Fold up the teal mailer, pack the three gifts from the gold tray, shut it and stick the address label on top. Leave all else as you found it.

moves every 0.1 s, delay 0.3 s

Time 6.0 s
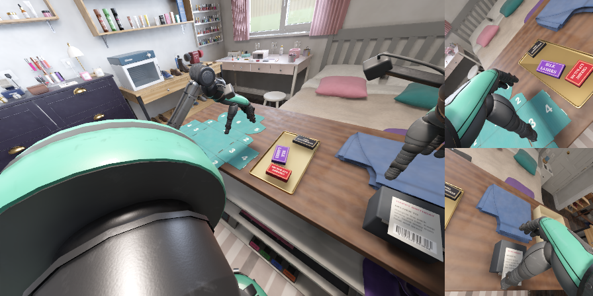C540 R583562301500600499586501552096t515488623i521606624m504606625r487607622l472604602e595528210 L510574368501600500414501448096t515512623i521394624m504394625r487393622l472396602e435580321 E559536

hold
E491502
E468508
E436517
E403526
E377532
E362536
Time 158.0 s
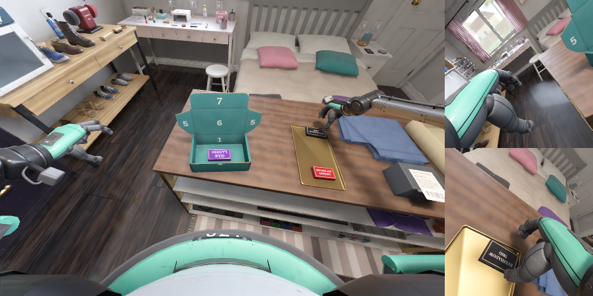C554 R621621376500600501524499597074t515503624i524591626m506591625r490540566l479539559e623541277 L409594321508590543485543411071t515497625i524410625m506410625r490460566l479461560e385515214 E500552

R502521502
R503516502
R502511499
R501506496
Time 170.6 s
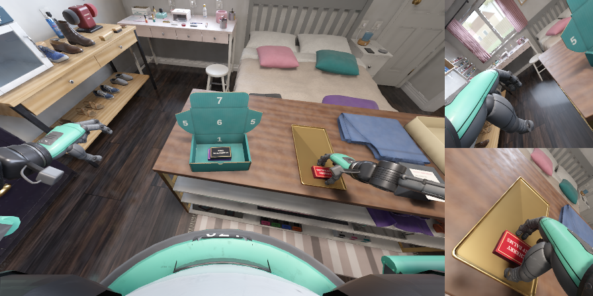C554 R606635318500600501510499599070t515504624i524589625m507589625r490540566l479539560e637536235 L409594321508590543485543411071t515497625i524410625m506410625r490460566l479461560e385515214 E500552

Rt500512500i500488500m500488500
Rt500511500i500488500m500488500
Rt500510500i500493500m500493500
Rt500498500i500499500m500499500
Rt500504499i499499499m500498499r500500499l500500499
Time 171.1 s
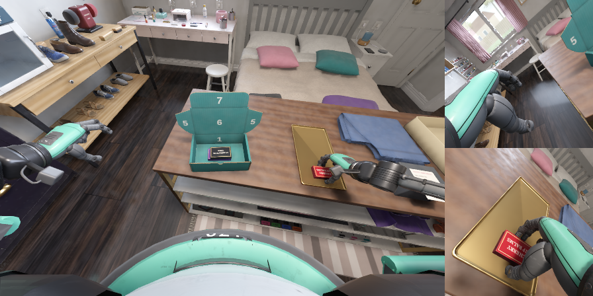C554 R606634318500600501510499599052t515513625i524579625m507579626r490540566l479539560e637536235 L409594321508590543485543411071t515497625i524410625m506410625r490460566l479461560e385515214 E500552

Rt500509498i499496499m499495498r500500497l500500497
Rt501515498i499494499m499494498l501500497
Rr500500497
Rt501514498i500492499m500492498r500500497l501501497
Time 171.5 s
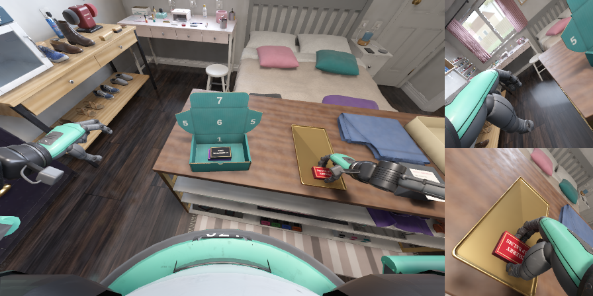C554 R606634318500600501510499599047t515515624i523576625m507576625r490540565l479539559e637536235 L409594321508590543485543411071t515497625i524410625m506410625r490460566l479461560e385515214 E500552

hold
Rt500514498r500500497
Rr500500497l500500498
hold
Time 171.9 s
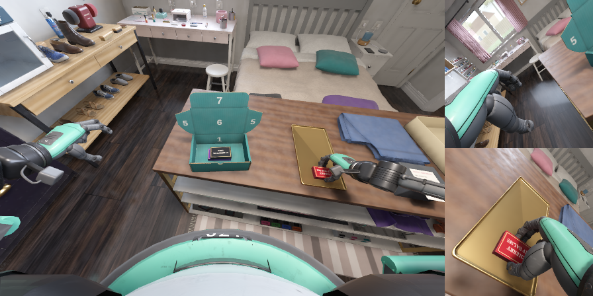C554 R606635318500600501510499599045t515516624i524576625m506576625r491540561l479540555e637536235 L409594321508590543485543411071t515497625i524410625m506410625r490460566l479461560e385515214 E500552

Rr499501497l500500498
hold
R501500501
R501490501t501514498m500493499r500501499l500501499
R501477501
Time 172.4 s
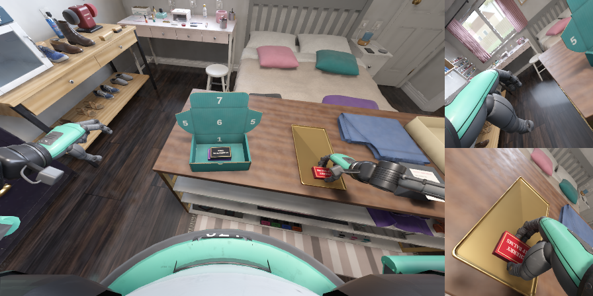C554 R606635318500600501510499599045t515516624i524576625m506576625r490541558l479540552e637536235 L409594321508590543485543411071t515497625i524410625m506410625r490460566l479461560e385515214 E500552

R501464501
R498456502r500501499l500501499
R485461507499499500500
R470471512499498500500
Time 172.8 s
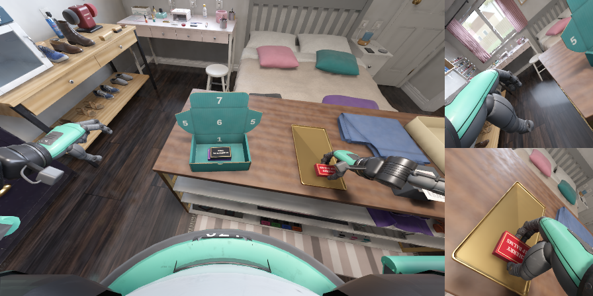C554 R606624318500600501510499599045t515516624i524576625m507576625r490542557l478541552e636534228 L409594321508590543485543411071t515497625i524410625m506410625r490460566l479461560e385515214 E500552

R460485517500498501500
R454495519500497501500
R452500520500497500500
R452500520500497500500
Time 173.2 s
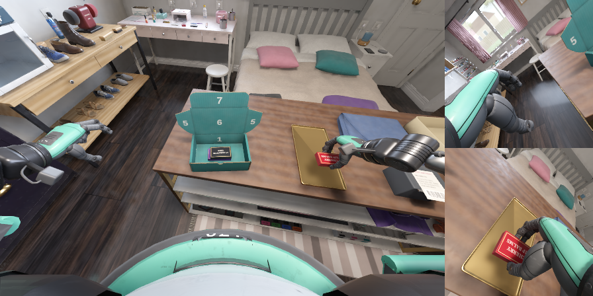C554 R597611321500600501508499600045t515516624i524576625m507576625r490542556l478542551e636533227 L409593321508590543485543411071t515497625i524410625m506410625r490460566l479461560e385515214 E500552

R452500519500497500500e492503554
R452500519500497501500e486502557
R451500518500497500500
R450502515499497500500
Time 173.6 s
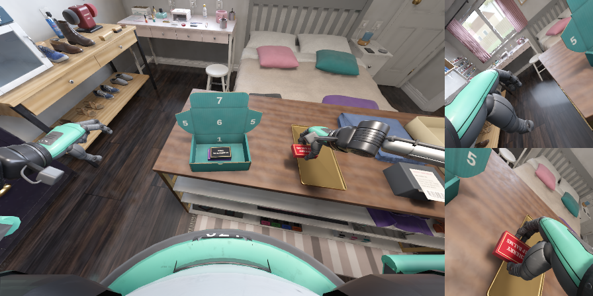C554 R572610329500600501504499600045t515516624i524575625m507576625r490542556l478542551e635536250 L409594321508590543485543411071t515497625i524410625m506410625r490460566l479461560e385515214 E500552

R450500513
R450501510500498501500
R449502507e463504551
R448502505500498500500e457504550
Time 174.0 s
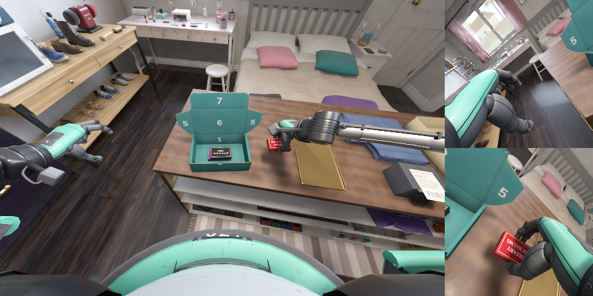C554 R551609335500600500500500600045t515516624i524575625m507576625r490542556l478542551e627538272 L409594321508590543485543411071t515497625i524410625m506410625r490460566l479461560e385515214 E500552

R448502504500498500500e452505547
R449502503500498500500e450507542
R449502503500498500500e447507538
R450503503500498501500e445507533
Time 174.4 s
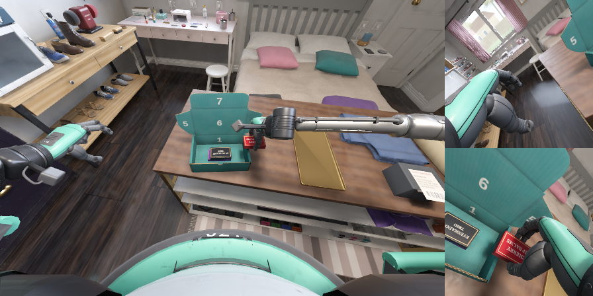C554 R528610337500600500497500600045t515516624i524576625m507576625r490542556l478542551e613541290 L409594321508590543485543411071t515497625i524410625m506410625r490460566l479461560e385516214 E500552

R459511503
R470517502500499500500
R484513502
hold
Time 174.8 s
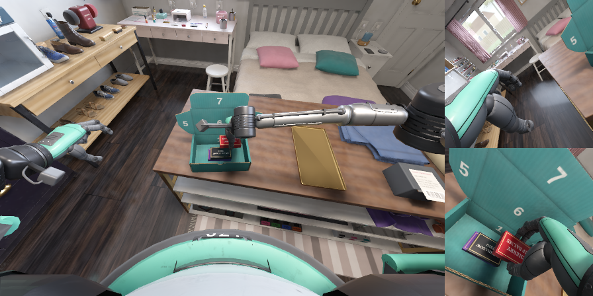C554 R507612338500600500495500600045t515516624i524575625m507576625r490542556l478542551e596544301 L409594321508590543485543411071t515497625i524410625m506410625r490460566l479461560e385515214 E500552

R502502502
hold
Rt502514498m499492498r500501500
hold
